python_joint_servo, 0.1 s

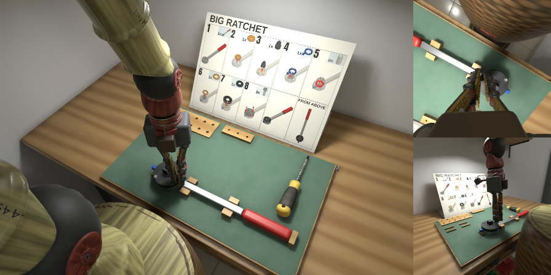R joints -9 -11 46 124 -4 26 163, 315 37 72, -8 -4 -100, -49 87 0, 7. Torso joints 258. Camera 18 -244 654, 56 35 -75, 47 -88 -6
arm.servo_j([-0.152, -0.192, 0.800, 2.162, -0.064, 0.454, 2.837])
arm.gripper.move(0.007)
torso.move(0.258)

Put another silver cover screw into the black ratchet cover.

arm.servo_j([-0.153, -0.185, 0.809, 2.156, -0.069, 0.441, 2.844])
arm.gripper.move(0.000)
